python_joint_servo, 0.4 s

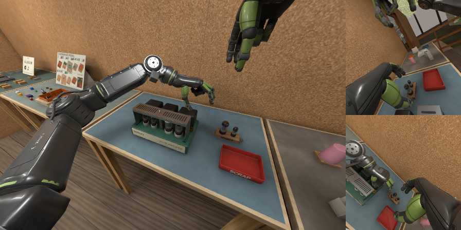R joints 141 21 -87 84 -77 99 -116, 419 -50 388, 0 0 -100, 100 0 0, 61, tips 15 9 124, 24 85 126, 6 85 125, -10 40 66, -21 39 60. L joints 94 35 -74 82 133 -59 -36, 503 11 212, -8 -47 -88, -17 88 -45, 67, tips 15 -6 125, 24 -88 125, 6 -88 125, -10 -41 66, -22 -39 60. Torso joints 321. Camera 107 22 445, 78 19 -60, 24 -97 0
right.servo_j([2.467, 0.374, -1.522, 1.466, -1.351, 1.732, -2.025])
right.gripper.move(0.061)
right.move_thumb(0.015, 0.009, 0.124)
right.move_index(0.024, 0.085, 0.126)
right.move_middle(0.006, 0.085, 0.125)
right.move_ring(-0.010, 0.040, 0.066)
right.move_little(-0.021, 0.039, 0.060)
left.servo_j([1.638, 0.613, -1.292, 1.433, 2.322, -1.022, -0.625])
left.gripper.move(0.067)
left.move_thumb(0.015, -0.006, 0.125)
left.move_index(0.024, -0.088, 0.125)
left.move_middle(0.006, -0.088, 0.125)
left.move_ring(-0.010, -0.041, 0.066)
left.move_little(-0.022, -0.039, 0.060)
torso.move(0.321)

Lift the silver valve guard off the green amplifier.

right.servo_j([2.466, 0.374, -1.523, 1.469, -1.352, 1.731, -2.024])
right.move_little(-0.021, 0.039, 0.059)
left.servo_j([1.786, 0.768, -1.450, 1.638, 2.146, -0.884, -0.253])
left.gripper.move(0.069)
left.move_thumb(0.015, -0.005, 0.125)
left.move_middle(0.006, -0.089, 0.125)
left.move_ring(-0.010, -0.041, 0.067)
left.move_little(-0.021, -0.039, 0.060)
torso.move(0.322)
